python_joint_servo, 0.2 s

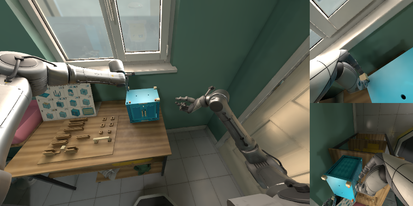R joints 16 40 -5 126 68 -77 165, 614 -214 255, 56 83 -3, -2 -3 -100, 7, tips 16 33 134, 17 68 136, 7 47 80, -11 43 71. L joints 94 40 -105 81 63 -47 80, 829 121 248, 3 0 -100, -100 -2 -3, 8, tips 16 -33 134, 18 -65 136, 7 -49 68, -11 -47 60. Torso joints 751. Base. Head -7 42. Camera 139 -11 695, 73 -9 -68, -12 -99 0
right.servo_j([0.276, 0.691, -0.090, 2.198, 1.184, -1.351, 2.878])
right.gripper.move(0.007)
right.move_thumb(0.016, 0.033, 0.134)
right.move_index(0.017, 0.068, 0.136)
right.move_middle(0.007, 0.047, 0.080)
right.move_ring(-0.011, 0.043, 0.071)
left.servo_j([1.638, 0.702, -1.832, 1.409, 1.091, -0.827, 1.401])
left.gripper.move(0.008)
left.move_thumb(0.016, -0.033, 0.134)
left.move_index(0.018, -0.065, 0.136)
left.move_middle(0.007, -0.049, 0.068)
left.move_ring(-0.011, -0.047, 0.060)
torso.move(0.751)
base.move(0.000, 0.000, 0.000)
head.move(-0.118, 0.738)

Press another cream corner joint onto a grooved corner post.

right.gripper.move(0.008)
left.servo_j([1.634, 0.693, -1.832, 1.402, 1.087, -0.838, 1.419])
left.gripper.move(0.000)
left.move_thumb(0.019, -0.053, 0.127)
left.move_index(0.021, -0.046, 0.128)
left.move_middle(0.007, -0.048, 0.068)
left.move_ring(-0.011, -0.046, 0.060)
